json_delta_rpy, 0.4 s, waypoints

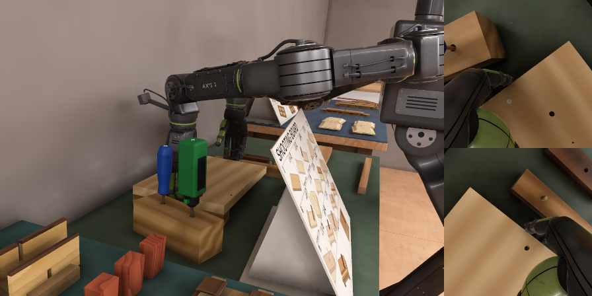R 522 58 82, 0 65 -76, 1 -76 -65, 96, tips 15 -12 123, 21 118 119, 4 119 121, -13 116 118, -28 105 102. L 529 321 84, -2 -64 -77, -2 -77 64, 96, tips 15 12 123, 21 -116 119, 4 -118 122, -12 -115 119, -28 -104 102. Base. Camera 142 1152 408, 32 -91 -26, -94 -35 7

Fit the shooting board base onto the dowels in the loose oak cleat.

{"right": {"position": {"x": -21.2, "y": -8.3, "z": 30.1}, "rotation": {"roll": -1.9, "pitch": 0.0, "yaw": 0.4}, "grip": 0.98, "thumb": {"thumb_x": 0.1, "thumb_y": 0.2, "thumb_z": -0.2}, "index": {"index_x": 0.0, "index_y": -28.0, "index_z": 9.5}, "middle": {"middle_x": 0.0, "middle_y": -30.8, "middle_z": 5.9}, "ring": {"ring_x": 1.2, "ring_y": -21.1, "ring_z": 5.9}, "little": {"little_x": 0.0, "little_y": -0.2, "little_z": 0.5}}, "left": {"position": {"x": -20.1, "y": -41.3, "z": 5.7}, "rotation": {"roll": -8.1, "pitch": -0.2, "yaw": -0.6}, "thumb": {"thumb_x": 0.1, "thumb_y": -0.1, "thumb_z": 0.3}, "index": {"index_x": 0.0, "index_y": 26.3, "index_z": 8.7}, "middle": {"middle_x": 0.1, "middle_y": 29.4, "middle_z": 5.6}, "ring": {"ring_x": -0.4, "ring_y": 20.4, "ring_z": 5.5}, "little": {"little_x": 0.6, "little_y": 0.6, "little_z": 0.3}}}
